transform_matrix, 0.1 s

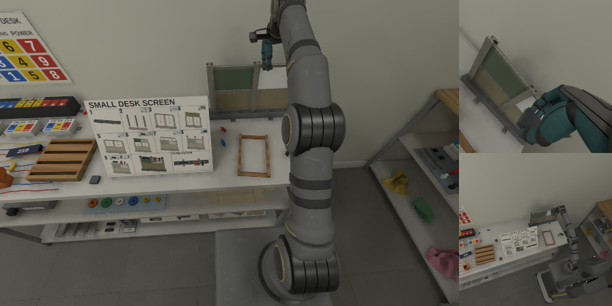R 632 -10 342, -6 -7 -100, 100 0 -6, 27, tips 13 20 105, 18 59 106, 3 60 105. Base. Camera 14 155 694, 59 -4 -81, -6 -100 0
matrix: -0.006 0.998 -0.057 0.632 0.998 0.003 -0.068 -0.010 -0.068 -0.058 -0.996 0.342; gripper: 0.027; thumb: 0.013 0.020 0.105; index: 0.018 0.059 0.106; middle: 0.003 0.060 0.105
base: 0.000 0.000 0.000

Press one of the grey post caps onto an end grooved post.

matrix: -0.006 0.998 -0.057 0.632 0.998 0.002 -0.068 -0.010 -0.068 -0.057 -0.996 0.342; gripper: 0.012; thumb: 0.013 0.029 0.103; index: 0.018 0.054 0.105; middle: 0.004 0.057 0.105
base: 0.032 0.053 -0.002
